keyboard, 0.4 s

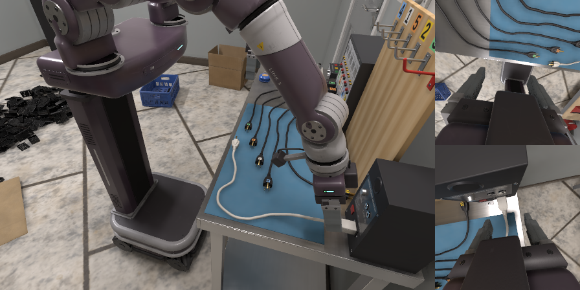R 239 427 299, 33 94 -10, -29 0 -96, 71. L 127 352 816, 0 100 0, -32 0 -95, 94. Base. Camera 531, 0 65 76, 100 0 0

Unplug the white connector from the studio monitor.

R> d3 s3
